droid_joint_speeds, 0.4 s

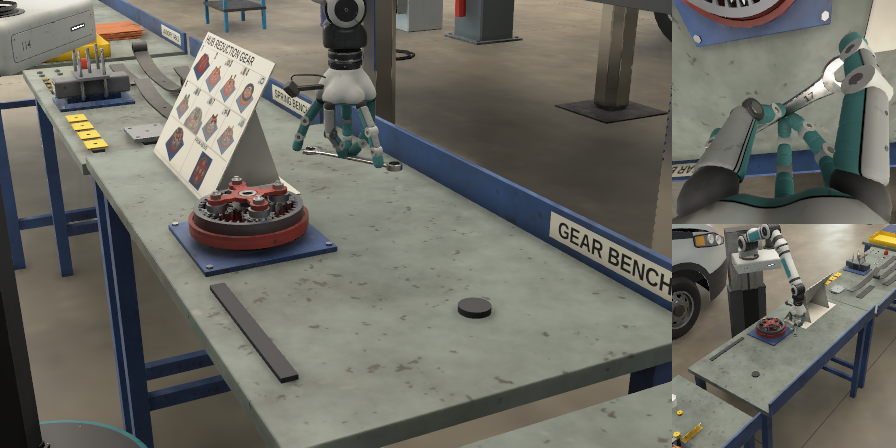R joints -15 55 85 0 40 -48, 646 159 130, 0 0 -100, 46 89 0, 7, tips 0 -11 145, 90 -29 145, 6 11 146, -6 10 146, -89 -29 145. Torso joints 864. Base. Camera 903 -1338 584, -17 91 -37, 98 18 -2

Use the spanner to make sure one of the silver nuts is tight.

[0.09, -0.05, 0.06, 0.00, 0.00, -0.52, 1.00, 0.000, 0.000, 0.000, 0.000, 0.000, 0.000, 0.000, 0.000, 0.000, 0.000, 0.000, 0.000, 0.000, 0.000, 0.000, 0.000, 0.000, 0.000, 0.000]
